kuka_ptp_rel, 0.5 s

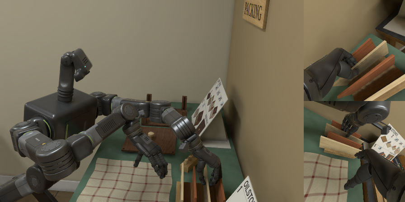R joints 110 30 -80 113 -113 95 -100, 503 -63 139, 0 0 -100, 100 0 0, 96, tips 15 -12 123, 21 106 124, 4 106 125, -13 107 122, -28 104 102. L joints 103 7 -82 59 54 -83 66, 695 29 92, 0 0 -100, -97 -24 0, 11, tips 15 -33 124, 21 -59 126, 4 -60 125, -12 -61 122, -28 -61 110. Torso joints 174. Base. Camera 994 -1031 766, -43 84 -32, 89 46 3

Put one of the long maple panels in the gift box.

L: GRIP(0.0)
L: SET_thumb({thumb_x 0.1, thumb_y -2.5, thumb_z 0.5})
L: SET_index({index_x 0.2, index_y 5.5, index_z 0.1})
L: SET_middle({middle_x 0.0, middle_y 7.3, middle_z 0.2})
L: SET_ring({ring_x 0.0, ring_y 10.0, ring_z 0.2})
L: SET_little({little_x 0.7, little_y 7.2, little_z 0.1})
